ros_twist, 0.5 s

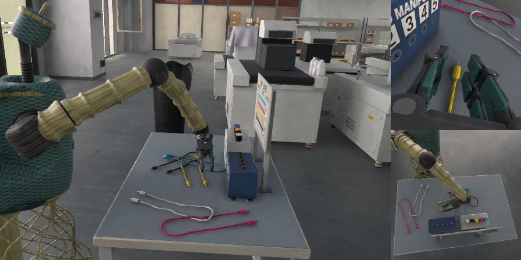R 789 -97 77, -13 -85 -52, -99 15 0, 32. Base. Camera 264 -1497 726, 30 91 -30, 95 -30 3

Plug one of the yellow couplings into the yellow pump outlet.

twist: {linear: {x: -0.024, y: -0.029, z: -0.051}, angular: {x: 0.00, y: 0.00, z: -0.07}}
gripper: {position: 0.032}
cmd_vel: {linear: {x: 0.000, y: 0.000}, angular: {z: 0.000}}
